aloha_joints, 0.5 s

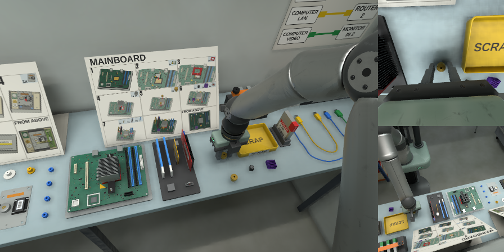R joints 8 32 9 117 -9 31 5, 491 1 16, 0 0 -100, 6 -100 0, 33. Torso joints 503. Base. Camera 135 258 668, 60 -20 -78, -24 -97 6
[0.131, 0.565, 0.160, 2.043, -0.165, 0.545, 0.083, 0.30, 0.503, 0.000, 0.000, 0.000]

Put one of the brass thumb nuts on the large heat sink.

[0.130, 0.567, 0.159, 2.043, -0.166, 0.542, 0.084, 0.14, 0.503, 0.000, 0.000, 0.000]
